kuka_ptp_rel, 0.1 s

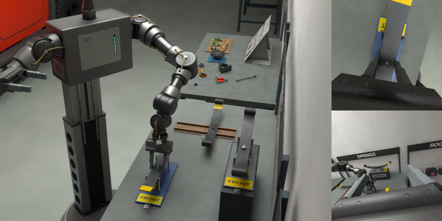R joints 10 59 54 125 -72 21 -93, 435 -428 574, 75 66 -7, 66 -75 6, 110. L joints 78 5 -110 75 -51 -11 -76, 566 -3 90, 17 -23 -96, -81 -59 0, 46. Torso joints 922. Camera 1709 -863 1169, -69 54 -49, 62 78 0

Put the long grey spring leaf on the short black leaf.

R: PTP_REL {A1 -0.01, A2 0.00, A3 0.06, A4 0.02, A5 -0.02, A6 0.02, A7 0.02}
L: PTP_REL {A1 0.01, A2 0.01, A3 0.00, A4 0.05, A5 -0.01, A6 -0.03, A7 0.03}
L: GRIP(35.5)
